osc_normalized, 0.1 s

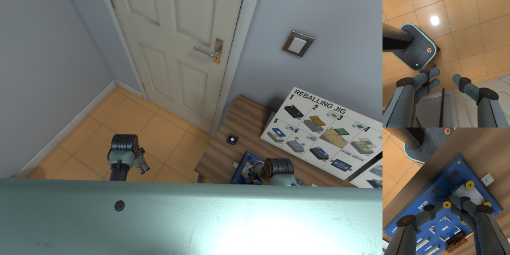R 255 -282 50, 0 0 -100, 94 33 0, 16, tips 0 -17 145, 12 16 147, -12 16 147. L 306 231 82, -3 3 -100, 77 64 -1, 24, tips 0 21 145, 12 -20 147, -12 -20 146. Base. Camera 113 1 872, 44 1 -90, 3 -100 0

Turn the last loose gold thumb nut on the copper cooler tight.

[0.000, 0.000, 0.000, 0.001, 0.000, 0.341, 0.75, 0.000, 0.000, 0.000, 0.000, 0.000, 0.000, 0.000, 0.000, 0.000, 0.000, 0.000, 0.000, 0.000, 0.000, 0.000, 0.62, 0.000, 0.000, 0.000, 0.000, 0.000, 0.000, 0.000, 0.000, 0.000, 0.000, 0.000, 0.000]
